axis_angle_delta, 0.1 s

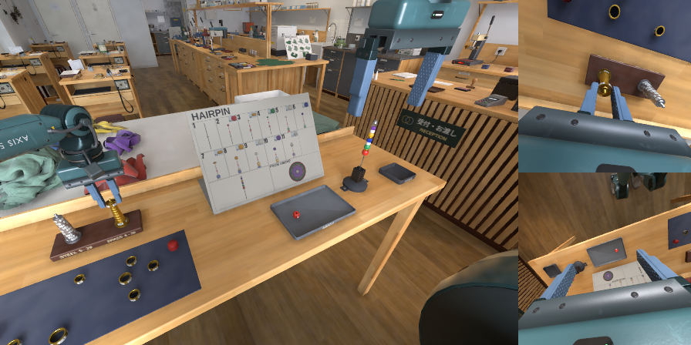R 348 -332 371, 0 0 -100, 0 100 0, 110. L 619 174 103, 0 1 -100, -15 99 1, 25. Base. Camera 111 -32 476, 76 -29 -59, -36 -93 0

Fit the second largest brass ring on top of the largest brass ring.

right position: 0.0 0.0 0.0
left position: 0.0 0.0 -3.2; rotation: -0.36 -0.93 -0.04 0.5; gripper: 1.6
base: 0.0 0.0 0.0
